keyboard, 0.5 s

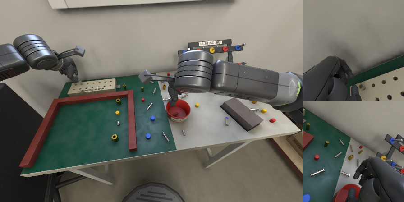R 71 344 300, -1 100 -1, 4 1 100, 11, tips 17 28 106, 17 65 108, 6 43 74, -10 40 64, -21 39 59. L -353 341 433, -4 99 9, 36 10 -93, 7, tips 18 -31 106, 18 -63 107, 6 -43 74, -10 -40 66, -22 -39 60. Base. Camera 405, -1 76 64, 100 2 0

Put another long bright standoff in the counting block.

R> a33 f22 w47 e42 index 0 1 0 middle 0 0 1 ring 0 0 1
